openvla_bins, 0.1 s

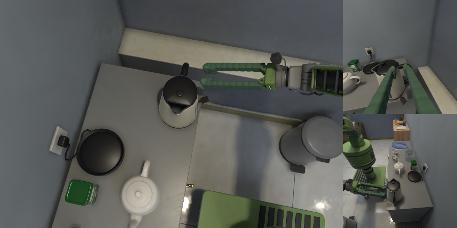R 123 -129 931, -88 -8 46, 24 -93 29, 28. Camera 1900, 1 -29 -96

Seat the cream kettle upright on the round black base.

134 123 141 131 114 130 87
